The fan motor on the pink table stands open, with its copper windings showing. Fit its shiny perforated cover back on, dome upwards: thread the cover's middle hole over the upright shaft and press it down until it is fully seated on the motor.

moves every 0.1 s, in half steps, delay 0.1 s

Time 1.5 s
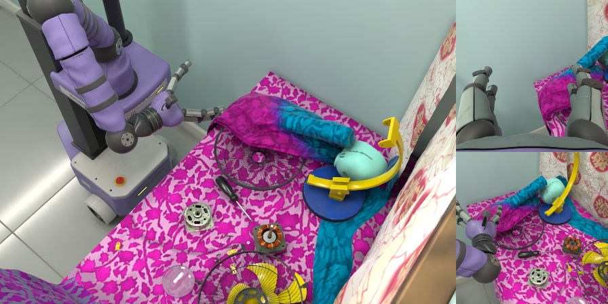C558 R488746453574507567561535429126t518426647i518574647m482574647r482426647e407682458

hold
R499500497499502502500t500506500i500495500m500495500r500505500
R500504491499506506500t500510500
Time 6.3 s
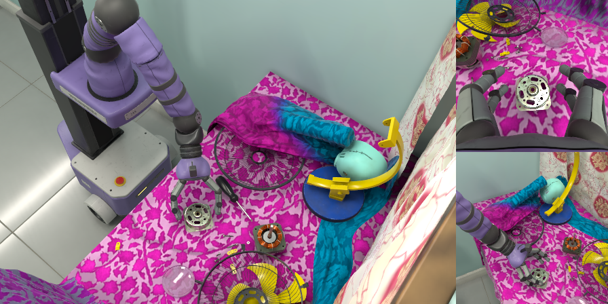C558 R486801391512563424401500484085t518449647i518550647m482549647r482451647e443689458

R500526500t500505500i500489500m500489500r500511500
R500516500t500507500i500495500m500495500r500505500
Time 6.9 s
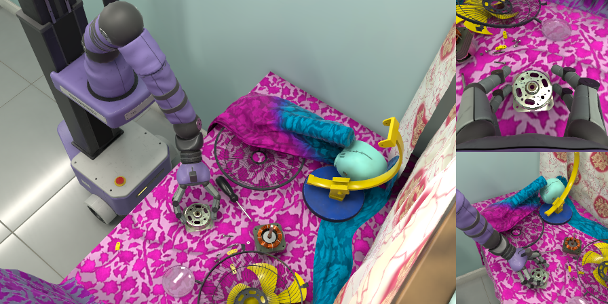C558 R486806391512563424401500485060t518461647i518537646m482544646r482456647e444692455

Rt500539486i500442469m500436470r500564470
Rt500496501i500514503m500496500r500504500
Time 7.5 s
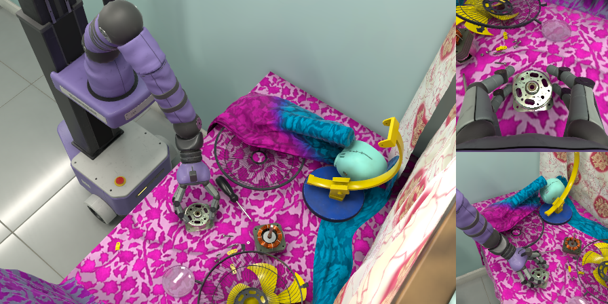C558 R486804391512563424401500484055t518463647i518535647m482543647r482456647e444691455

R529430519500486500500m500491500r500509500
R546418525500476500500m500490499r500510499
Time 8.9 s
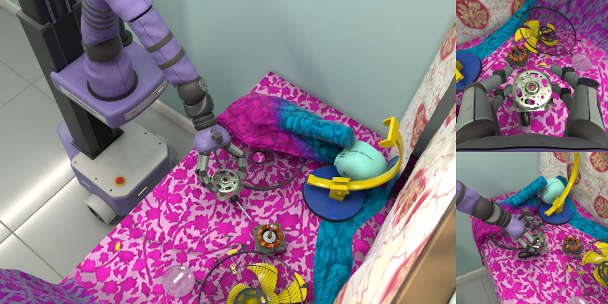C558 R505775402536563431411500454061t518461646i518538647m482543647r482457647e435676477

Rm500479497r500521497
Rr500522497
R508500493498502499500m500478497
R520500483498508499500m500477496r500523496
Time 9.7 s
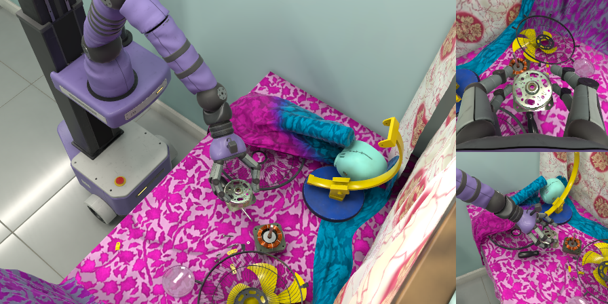C558 R515775392527560424406500466061t518461646i518538647m482543647r482458647e443680472

R577498431492526498500
R571500437494522499500m500473495r500527495
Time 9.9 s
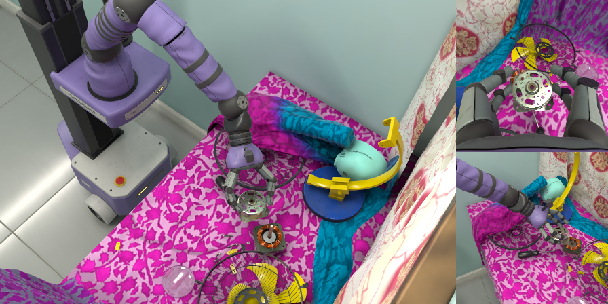C558 R524774384519557420403500476061t518461646i518538647m482543647r482458647e452687467

R555508451495514497500m500472495r500528495
R536520469495508497500
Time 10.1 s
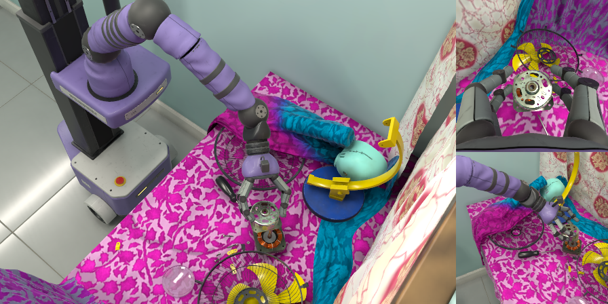C558 R532775376513555418401500485061t518461646i518538647m482542647r482458647e462697462

R518528482496504498500m500471494r500529494
R505528494m500470494r500530494
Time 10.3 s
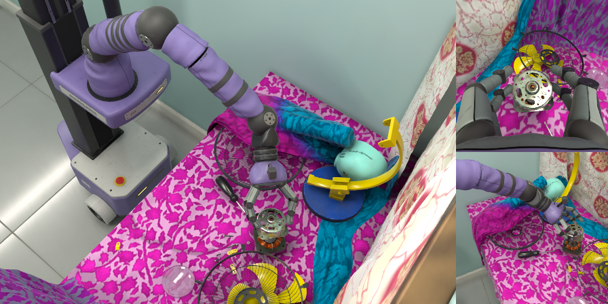C558 R535779374511554417401500487061t518461646i518538647m482542647r482458647e465701460

R500520500
Rm500469494r500531494
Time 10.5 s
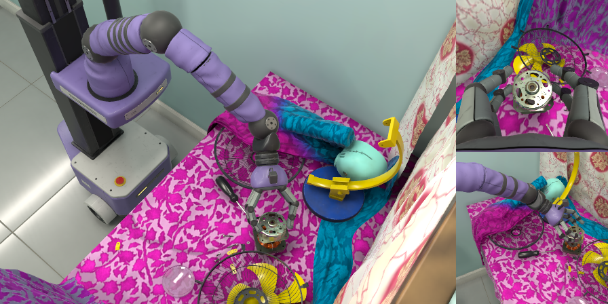C558 R535781374511554417401500487061t518461646i518538647m482542647r482458647e466702460

Rm500468493r500532493
hold
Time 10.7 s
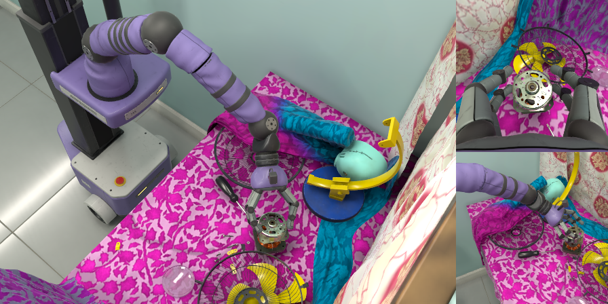C558 R535781374511554417401500487061t518461646i518538647m482542647r482458647e466702460

Rm500467493r500533493
Rm500466492
Rr500534492
Rm500465492r500535492
Rm500464492
R498500499m500464491r500536491
R499504497m500463491
R499506497r500537491
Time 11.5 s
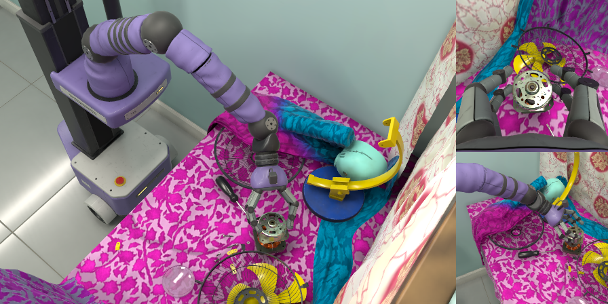C558 R535781374512554417401500486061t518461646i518538647m482542647r482458647e466702459

R500504500m500462491r500538491
R500502500m500462490r500538490
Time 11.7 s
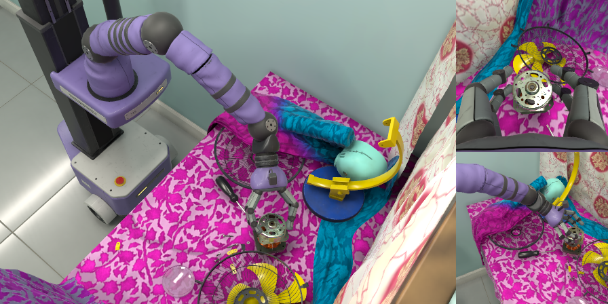C558 R535782374511554417401500486061t518461646i518538647m482542647r482458647e466703459

R500502496m500461490r500539490
R501502494m500460490
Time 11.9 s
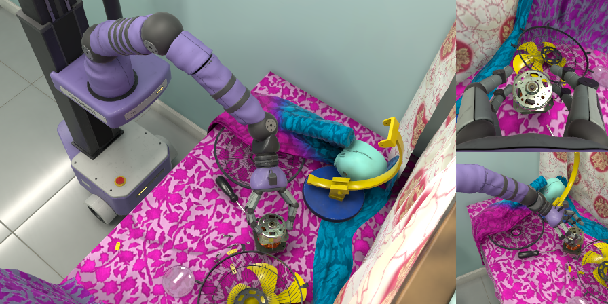C558 R535782374512554416401500486061t518461646i518538647m482542647r482458647e466703459

R501502494m500460489r500540489
R500500496502500501500m500459489
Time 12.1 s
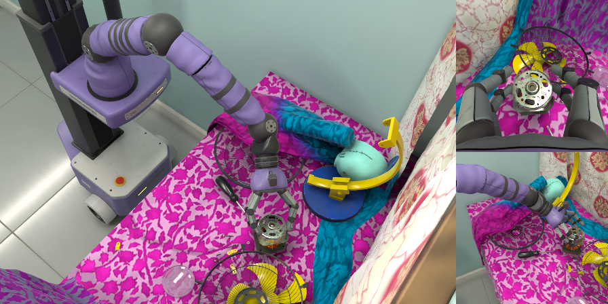C558 R535783373511554417401500486061t518461646i518538647m482542647r482458647e466703459

R501502498506500501500r500541489
R500506500509500500500m500458488
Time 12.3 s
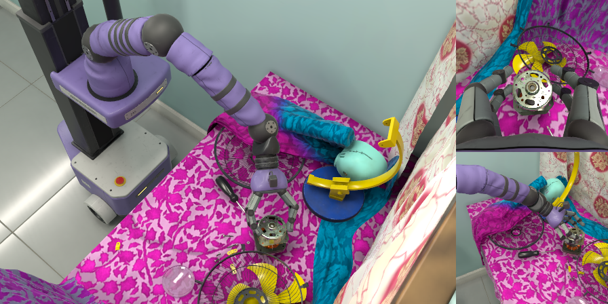C558 R535783373511555417401500486061t518461646i518538647m482542647r482458646e466704458

R500508500511500501500
R500508500508500502500
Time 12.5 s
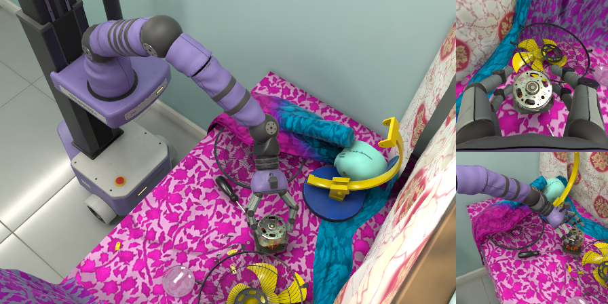C558 R535784373511558419401500486061t518461646i518538647m482542647r482458647e465704457

hold
hold
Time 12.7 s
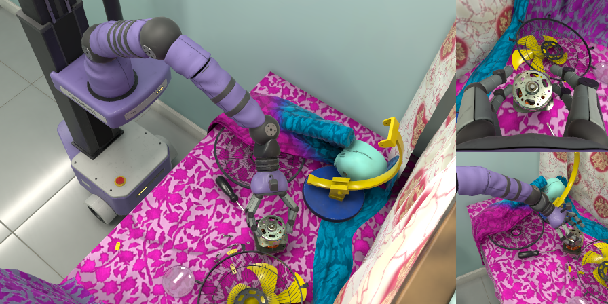C558 R535785373511560421401500486061t518461646i518538647m482542647r482458647e465704457

hold
R500508500504500500500
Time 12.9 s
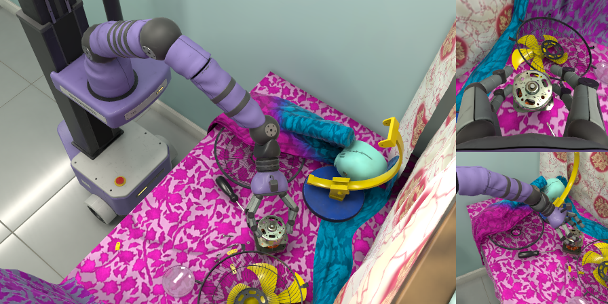C558 R535785373511560421401500486061t518461646i518538647m482542647r482458647e465704457

R500520500508502502500
R501528498506502501500
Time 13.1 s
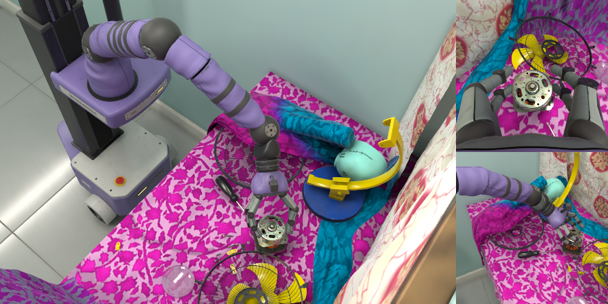C558 R535786373511561422401500486061t518461646i518538647m482542647r482458647e465705456

R500532500
R500528500
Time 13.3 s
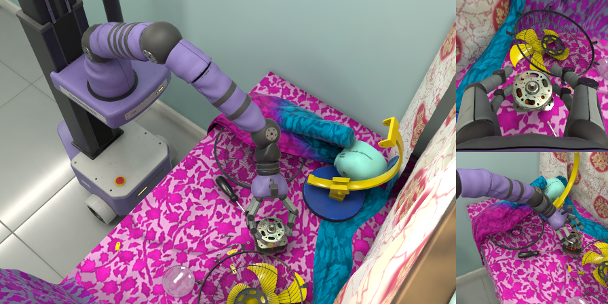C558 R535789373510563423401500487061t518461646i518538647m482542647r482458647e466706455

R500526500
R500518500
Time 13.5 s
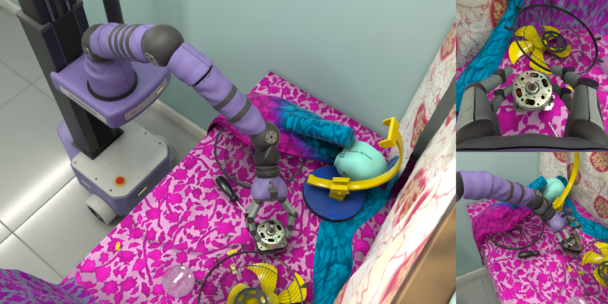C558 R535792373510564423401500487061t518461646i518538647m482542647r482458647e467708454

R499512502
hold
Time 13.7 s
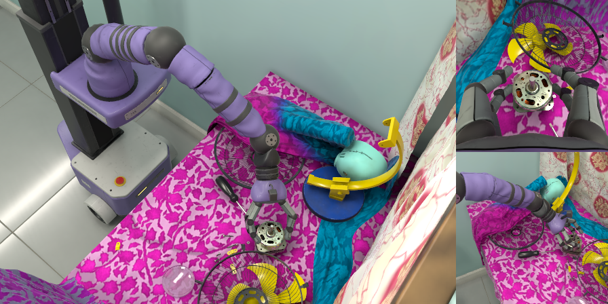C558 R535795373510563423401500487061t518461646i518538647m482542647r482458647e468709454

R500502500
hold
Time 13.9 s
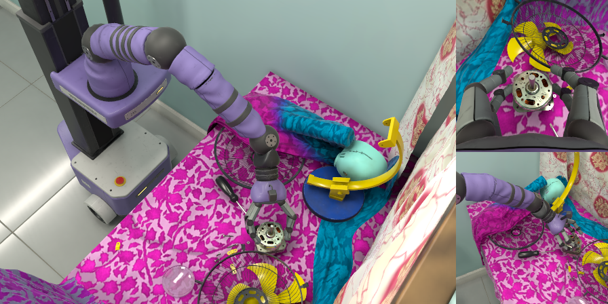C558 R535795373510563423401500487061t518461646i518538647m482542647r482458647e468709454

hold
Rm500513500r500487500
Rm500520499r500480499
Rm500525497r500475497
Rm500515498r500485498
